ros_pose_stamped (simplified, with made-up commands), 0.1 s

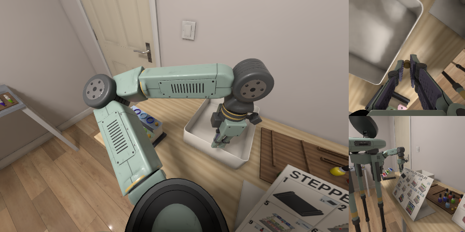R 467 -144 975, 1 0 -100, -100 -2 -1, 13. Base. Camera 236 4 1347, 68 3 -73, 5 -100 0
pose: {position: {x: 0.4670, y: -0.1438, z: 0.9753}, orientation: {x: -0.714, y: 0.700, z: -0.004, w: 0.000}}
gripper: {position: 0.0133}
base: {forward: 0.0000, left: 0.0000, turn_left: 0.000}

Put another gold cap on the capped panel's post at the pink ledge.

pose: {position: {x: 0.4787, y: -0.0887, z: 0.9703}, orientation: {x: -0.721, y: 0.693, z: -0.001, w: 0.003}}
gripper: {position: 0.0000}
base: {forward: -0.0001, left: 0.0000, turn_left: 0.000}
